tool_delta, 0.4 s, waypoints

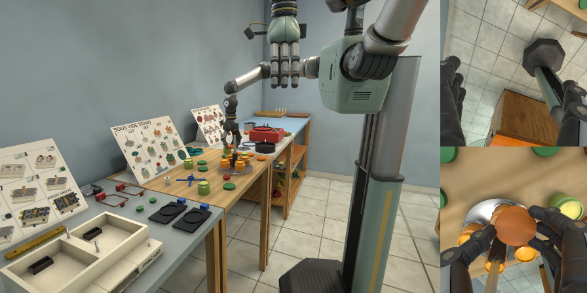R 52 352 1286, -1 100 -1, 77 1 63, 49, tips 0 -31 144, 23 27 147, 0 36 146, -23 25 146. L 157 5 635, 0 100 0, 14 0 99, 126, tips 0 76 145, 23 -74 147, 0 -74 147, -23 -74 147. Base. Camera 466, -1 27 96, 100 2 0

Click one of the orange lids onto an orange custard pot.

R478476500500500499485t500529489i500481495m500481496r500484495 L500499501 B500500500
